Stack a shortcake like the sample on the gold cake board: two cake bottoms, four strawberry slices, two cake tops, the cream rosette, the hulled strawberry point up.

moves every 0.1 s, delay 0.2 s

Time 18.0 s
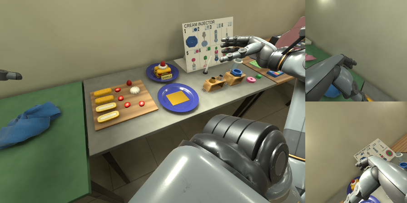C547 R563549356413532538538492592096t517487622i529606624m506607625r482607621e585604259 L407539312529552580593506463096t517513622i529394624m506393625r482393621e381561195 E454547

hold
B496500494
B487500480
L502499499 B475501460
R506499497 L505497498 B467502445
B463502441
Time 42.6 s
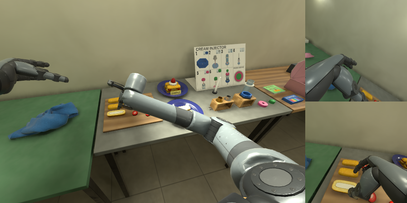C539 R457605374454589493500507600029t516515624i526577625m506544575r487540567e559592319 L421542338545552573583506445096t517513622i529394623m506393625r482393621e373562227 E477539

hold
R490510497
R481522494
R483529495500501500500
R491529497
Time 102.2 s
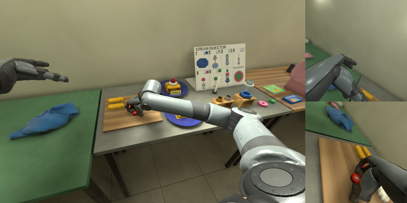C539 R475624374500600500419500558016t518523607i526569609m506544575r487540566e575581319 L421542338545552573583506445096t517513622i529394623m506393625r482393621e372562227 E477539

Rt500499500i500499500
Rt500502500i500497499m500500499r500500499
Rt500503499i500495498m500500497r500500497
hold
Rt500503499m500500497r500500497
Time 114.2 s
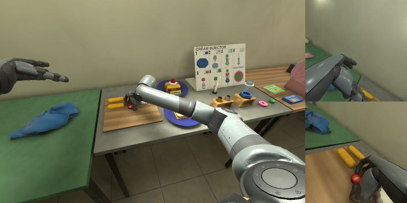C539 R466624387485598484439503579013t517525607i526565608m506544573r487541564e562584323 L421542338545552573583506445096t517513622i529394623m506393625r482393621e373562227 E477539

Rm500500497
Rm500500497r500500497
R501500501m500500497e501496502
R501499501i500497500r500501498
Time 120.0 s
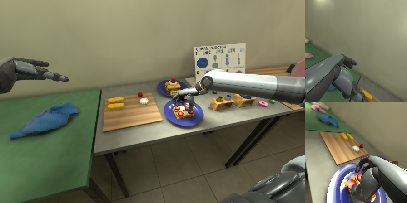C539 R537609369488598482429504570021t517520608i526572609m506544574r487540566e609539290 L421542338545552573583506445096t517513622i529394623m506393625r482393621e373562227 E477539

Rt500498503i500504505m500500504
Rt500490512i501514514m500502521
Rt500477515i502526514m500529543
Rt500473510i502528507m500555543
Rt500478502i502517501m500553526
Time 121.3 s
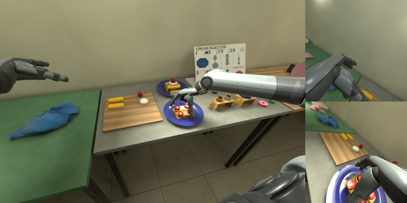C539 R535608370487598484429502571096t517488622i529605624m506606625r487540566e609539290 L421542338545552573583506445096t517513622i529394623m506393625r482393621e372562227 E477539

R458488507508508502500i499489500m500489500
R457490508508509502500i499489500m500488500
R457492509507510501500i499488500m500488500
R457493509506510501500t500503498i500496500m500490500
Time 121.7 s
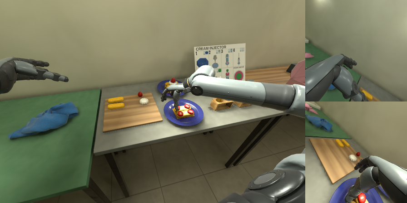C539 R520603373485599495437494577074t517501625i528590625m506592625r487540566e608549295 L421542338545552573583506445096t517513622i529394623m506393625r482393621e373562227 E477539

R456495509505510500500t500508500i500495500m500495500
R456496509504510499500t500511500m500497500
R456497509503511499500t500502500m500497499
R456499509502511499500t500510499i499492499m500493498r500500498
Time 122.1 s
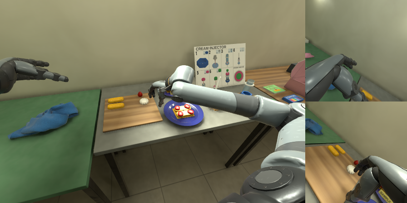C539 R501600377485599506449487585057t517506624i527581625m506579625r487540566e598566307 L421542338545552573583506445096t517513622i529394623m506393625r482393621e372562227 E477539

R457501510500510498500t500502500i500499500m500500499r500500501
R457502510498510497500m500501501r500500501
R456503510497509496500t500499500i500504500m500503501
R456505511497508496500t500501500e447497517
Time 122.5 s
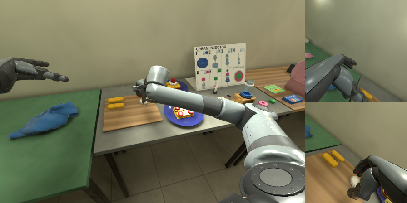C539 R481600382488599510463486592042t517516624i526574624m506575623r487540566e579576319 L421542338545552573583506445096t517513622i529394623m506393625r482393621e373562227 E477539

R457506511496508496500t500501500m500501500
R460507510495507496500
R468508508496505497500
R477507506497504498500
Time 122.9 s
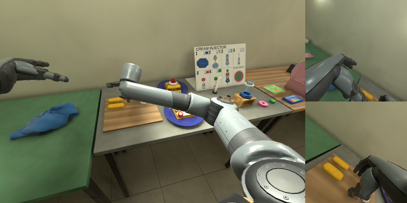C539 R462602386496600505475494597046t517515624i526578624m506578625r487540567e554575327 L421542338545552573583506445096t517513622i529394623m506393625r482393621e373562227 E477539

R488504503498502499500
hold
hold
hold
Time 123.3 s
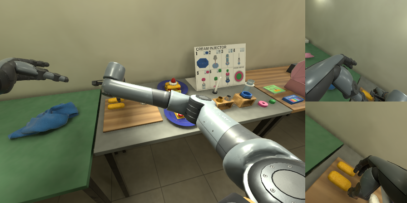C539 R452605388500600500481500598046t517515624i526578624m506578625r487540567e539573328 L421542338545552573583506445096t517513622i529394623m506393625r482393621e373562227 E477539

R491506500
R482514499
R482523498
R487528498
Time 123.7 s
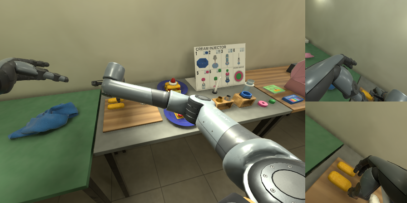C539 R450606388500600500480500598046t517515624i526578624m506578625r487540567e537574328 L421542338545552573583506445096t517513622i529394623m506393625r482393621e372562227 E477539

R494524499
R499518500
R501513500
R500508500
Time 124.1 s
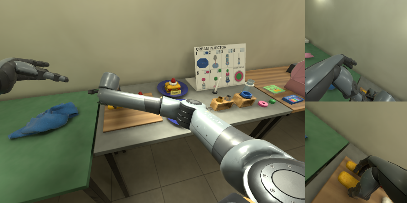C539 R444616388500600500480500598046t517515624i526578624m506578625r487540567e532577326 L421542338545552573583506445096t517513622i529394623m506393625r482393621e373562227 E477539

R500504500
hold
hold
hold
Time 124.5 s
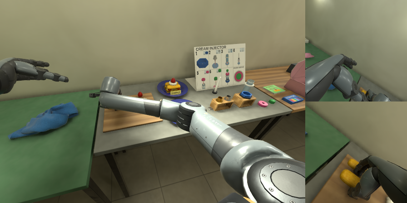C539 R444620388500600500480500598046t517515624i526578624m506578625r487540567e532579326 L421542338545552573583506445096t517513622i529394623m506393625r482393621e373562227 E477539

R500500500e502497501
R500499500t500503500i500498500m500497500
R500498500t500505500i500495500m500495500
Rt500505500m500495500
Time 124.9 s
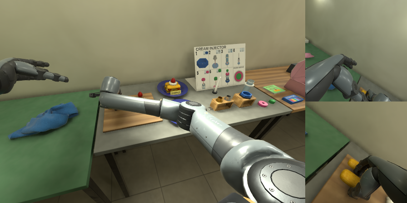C539 R444620388500600500480500598046t517516624i526578624m506578625r487540567e532578326 L421542338545552573583506445096t517513622i529394623m506393625r482393621e373562227 E477539

Rt500505500i500496500m500495500
Rt500504500i500496500m500495500
Rt500504500i500496500
Rt500501500i500499500m500499500r500500499
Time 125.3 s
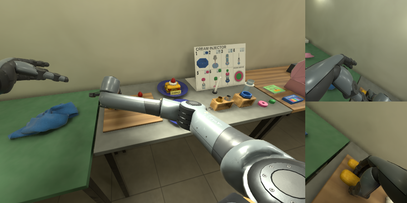C539 R444619388500600500480500598035t517521624i526573624m506572625r487540567e533578326 L421542338545552573583506445096t517513622i529394623m506393625r482393621e373562227 E477539

Rt500502500m500499500
Rt500502499i500499500r500500498
Ri500499500
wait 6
R500499500
R500498500
R500496500
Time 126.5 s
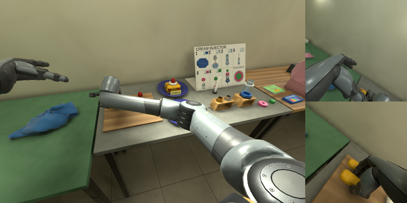C539 R444619388500600500480500598031t517523623i526571625m506570625r487540565e533578326 L421542338545552573583506445096t517513622i529394623m506393625r482393621e373562227 E477539

R500487500
R501478499
R500476499
R500479499
